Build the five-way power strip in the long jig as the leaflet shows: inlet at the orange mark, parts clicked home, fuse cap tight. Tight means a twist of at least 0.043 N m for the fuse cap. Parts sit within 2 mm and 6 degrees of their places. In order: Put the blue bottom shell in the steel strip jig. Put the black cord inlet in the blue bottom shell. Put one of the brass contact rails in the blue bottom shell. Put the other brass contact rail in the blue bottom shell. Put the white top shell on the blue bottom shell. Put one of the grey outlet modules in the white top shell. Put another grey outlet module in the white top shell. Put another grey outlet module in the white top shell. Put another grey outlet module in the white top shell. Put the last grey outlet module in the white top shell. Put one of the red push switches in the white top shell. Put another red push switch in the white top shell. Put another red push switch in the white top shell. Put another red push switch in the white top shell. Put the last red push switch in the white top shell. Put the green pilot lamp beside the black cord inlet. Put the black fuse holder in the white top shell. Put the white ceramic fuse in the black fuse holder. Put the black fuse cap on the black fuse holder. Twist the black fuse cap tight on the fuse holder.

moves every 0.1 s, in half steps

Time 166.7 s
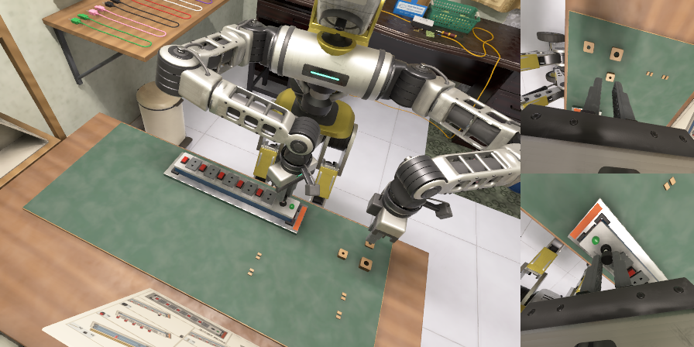C551 R533662360500600500419500442018e467595388 L580652331500600500459500409018e648601353

hold
R500500500
R500500500500498500500
hold
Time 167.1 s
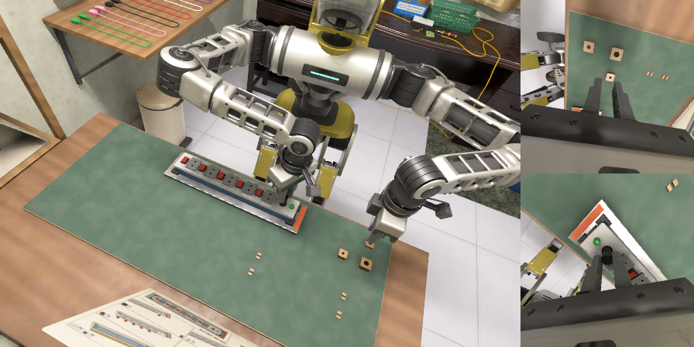C551 R533663360500600500419500441018e467596388 L580652331500600500459500409018e648601353

R500500500500500500500
hold
R500502498
R500506496
R500510498
R500510500
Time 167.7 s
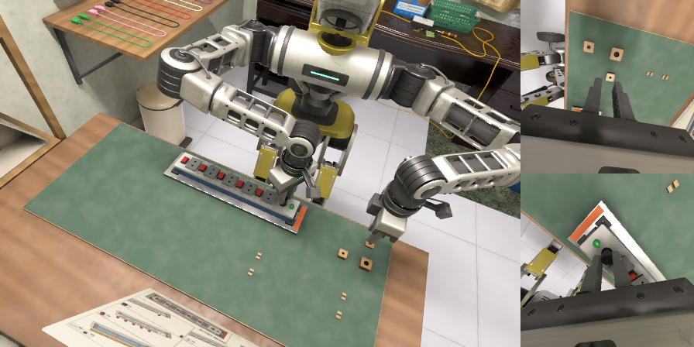C551 R533664360500600500419500441018e468596388 L580652331500600500459500409018e648601354

R500508500e500498500
R500508500e500498500
Re500498500
hold
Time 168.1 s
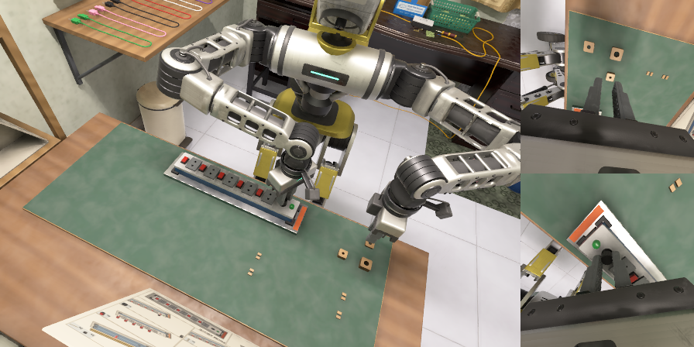C551 R533665360500600500419500441018e468596388 L580652331500600500459500409018e648601354

hold
hold
R500502500500544500500
R500502500500588500500
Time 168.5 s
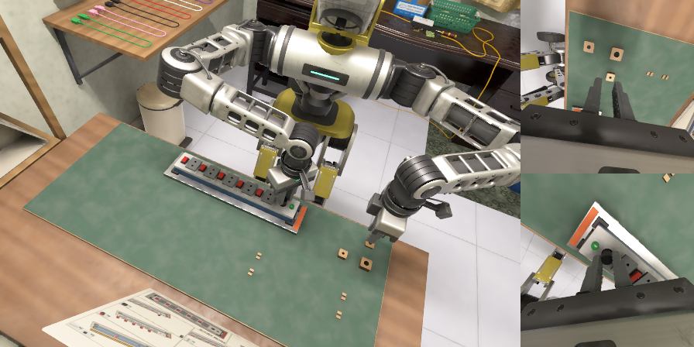C551 R533665360500600500408500461018e468596388 L580652331500600500459500409018e648601353

R500502500500602500500
R500502500500602500500
R500502500500604500500e502486502
R500502500500604500500
